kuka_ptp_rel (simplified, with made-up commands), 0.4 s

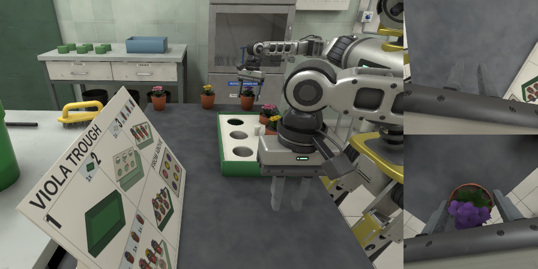R joints 118 105 -118 116 -91 84 -34, 312 -444 60, 11 13 -99, 73 -69 -1, 76. L joints 114 57 -110 92 -77 90 -64, 468 320 151, 0 0 -100, 99 -12 0, 25. Torso joints 390. Base. Camera 658 640 466, -11 -87 -47, -99 12 1

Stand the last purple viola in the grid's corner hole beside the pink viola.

R: PTP_REL {A1 -0.11, A2 0.23, A3 0.10, A4 0.36, A5 -0.34, A6 -0.24, A7 0.07}
R: GRIP(70.0)
